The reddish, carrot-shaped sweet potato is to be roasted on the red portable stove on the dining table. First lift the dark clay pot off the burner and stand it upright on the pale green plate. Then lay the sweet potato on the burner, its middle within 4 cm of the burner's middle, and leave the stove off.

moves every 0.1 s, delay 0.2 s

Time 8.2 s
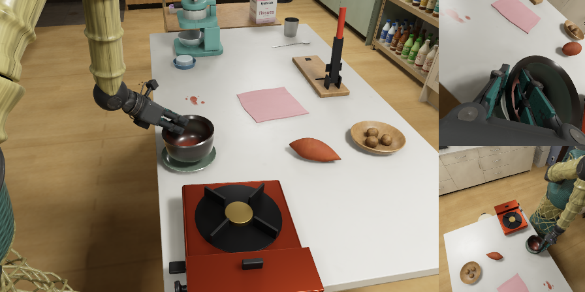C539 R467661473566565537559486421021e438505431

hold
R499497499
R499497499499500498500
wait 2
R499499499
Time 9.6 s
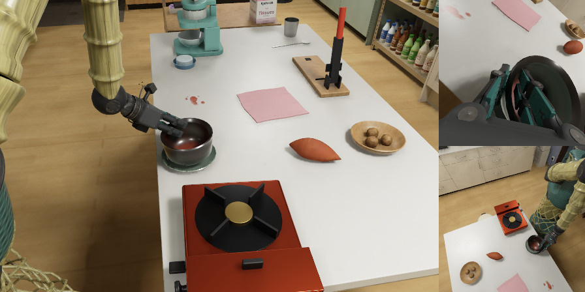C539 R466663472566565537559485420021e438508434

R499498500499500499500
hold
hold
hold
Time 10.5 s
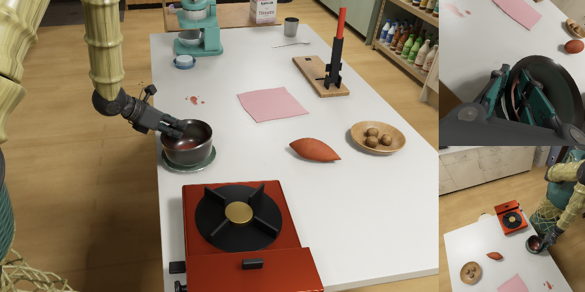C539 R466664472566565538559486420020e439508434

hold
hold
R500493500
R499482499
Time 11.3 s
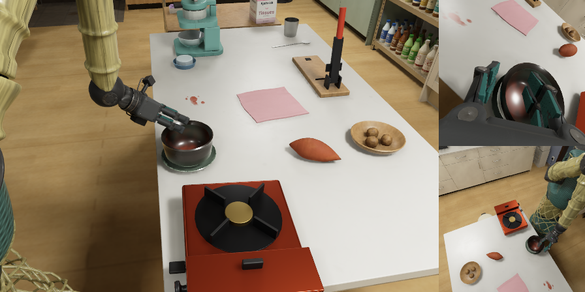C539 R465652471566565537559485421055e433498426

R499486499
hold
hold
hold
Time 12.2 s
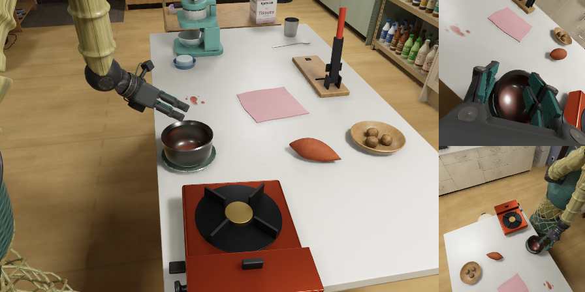C539 R469646470568565535555486418061e432492420

R546502496502514500500
R549503496502515500505e522509500
R551503496503515500500
R552503495503515500506
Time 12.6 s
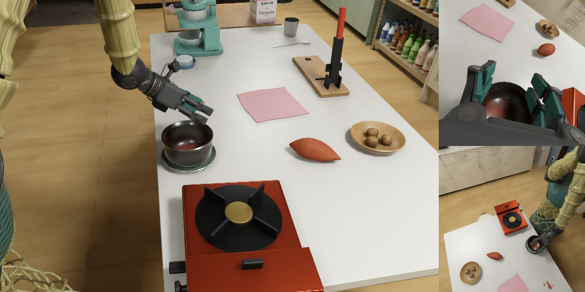C539 R489647469573564522538489408072e441495420

R551502495502515499500
R549502496502515499505e521513503
R549502497502516499500e523514502
R551503496502516499503e524516502
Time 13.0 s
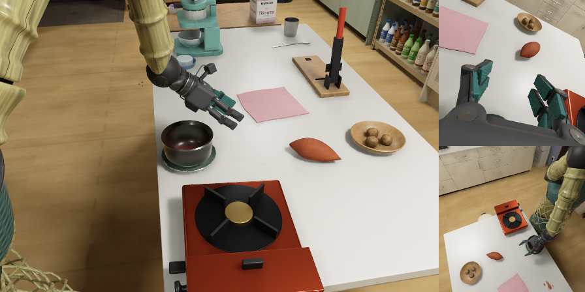C539 R511648466577563507516492402082e451500421

R551503495502515498500e524517501
R550503495502515498505e525518501
R550504496503515498500e525521501
R549506496503515498506e526523501
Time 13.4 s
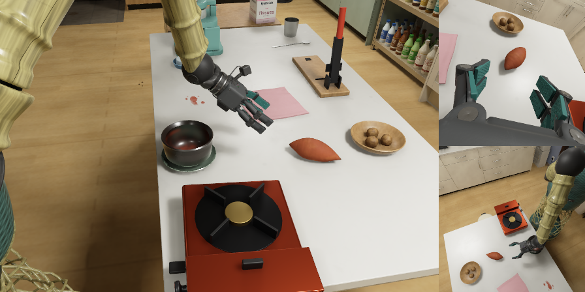C539 R534649464578562490491495400090e462508421

R545508496502515498500e526525502
R539508497501513498504e523524503
R527510498501510499500
R516509499501506499500
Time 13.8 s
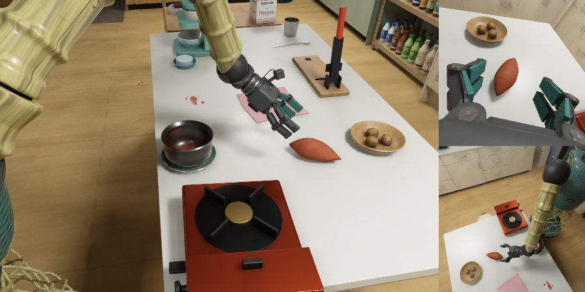C539 R554653462575561475469499405099e473518421

R507505500501503499500
hold
hold
hold
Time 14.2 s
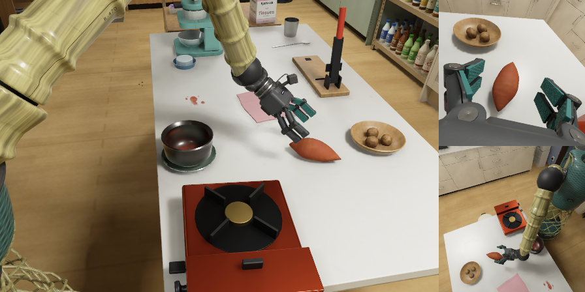C539 R559655462574561471463500407100e476523422

hold
hold
hold
R499500501
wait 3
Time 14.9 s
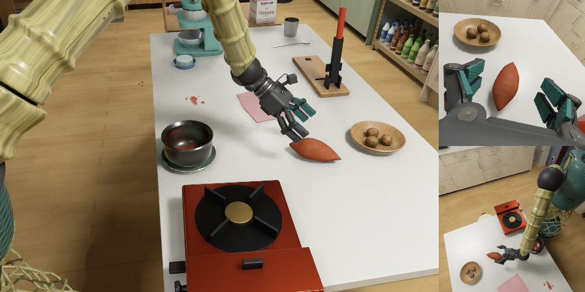C539 R559656462574561471463500407099e476523422

R505506498500501500500
R510513497500502500500
R513520496500502501500
R515522496500502501500e515520501
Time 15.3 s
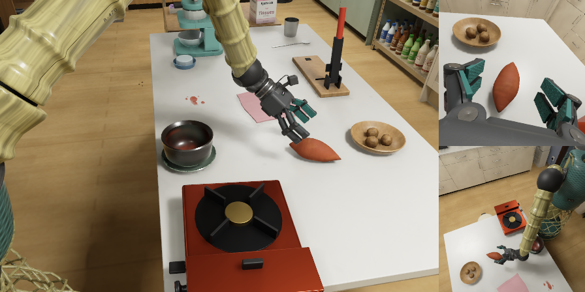C539 R561658461574561470462500408099e478525423

R512520495500502501500
R509517497
R506515498501501500500
R504514498
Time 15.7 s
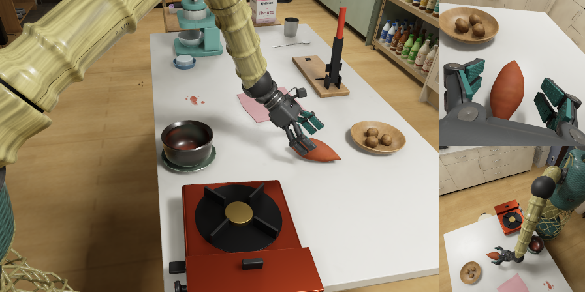C539 R566668459572562468459500409100e483533424

R503514498
R503512499
R502507499
hold
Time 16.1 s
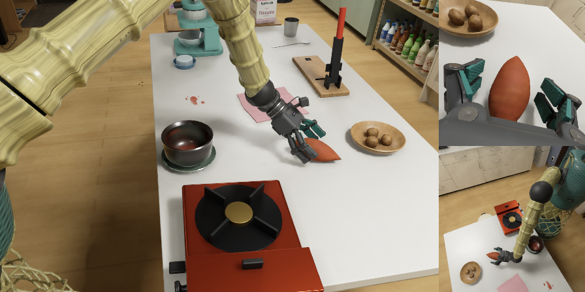C539 R568674459572562468459500409100e484539426

hold
R499499500500500500460
R499500501500500500460
R500500501500500500460
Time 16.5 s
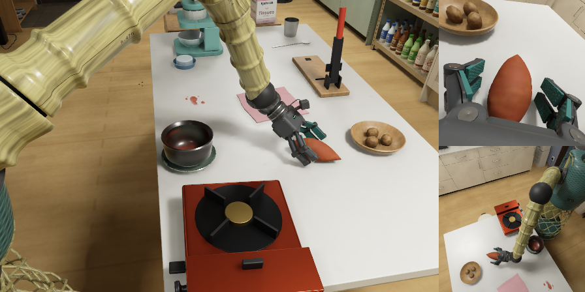C539 R568674459572562468459500409099e485539426

R500499500500500500462
hold
hold
hold
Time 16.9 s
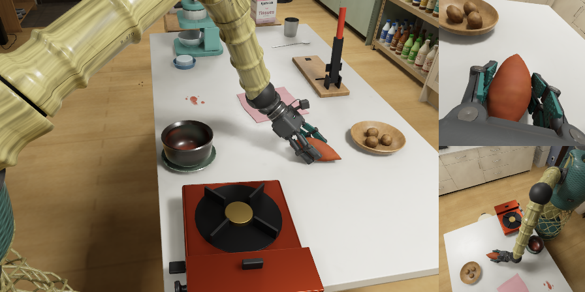C539 R568674459572562468459500409063e485539426

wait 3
R499496500
R499491500e502492498
R499484500e503485498
R500479500e501480500
R500475500e499477500
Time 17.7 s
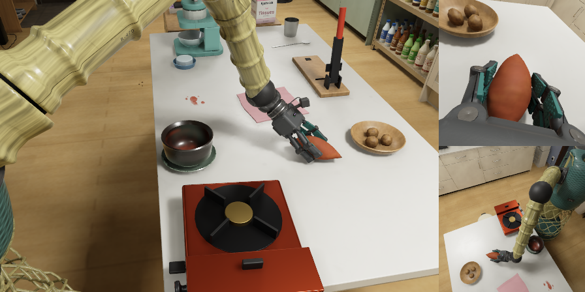C539 R568671459572562468459500409063e485535425

R499472500e499474498
R499474500e499476499
R499478500e500480500
R500480500e500481500
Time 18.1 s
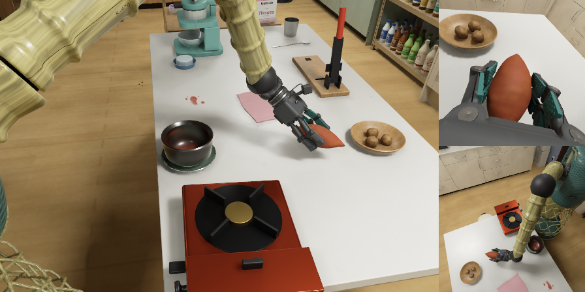C539 R568659459572562468459500409063e485525425

R500481500e500481500
R499479500e500481500
R499480500e500481500
R499480500e500481501
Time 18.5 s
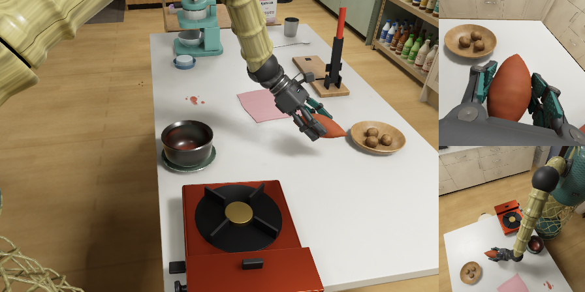C539 R568651459572562468459500409063e485516425

R500479500e500479501
R500478500e500479500
R499478500e500480500
R499480500e500481500
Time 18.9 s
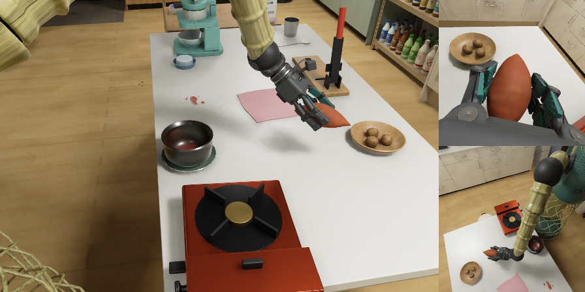C539 R569642459572562468459500409063e485507425

R499481500e500481500
R499482500e500482501
R499485500e501485502
R500491500e501492502
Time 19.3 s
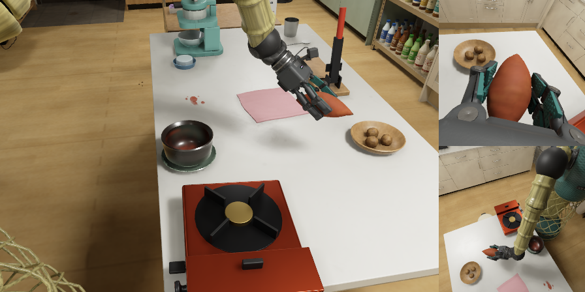C539 R568634459572562468459500409063e485499425

R500497500e501498501
hold
hold
hold
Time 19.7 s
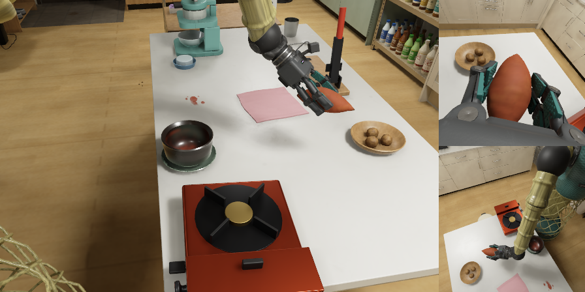C539 R569632459572562468459500409063e485497425

R493499492500499500500
R486501484500497500500
R478502475500496500500e491484499
R472502468500495500500e490482498
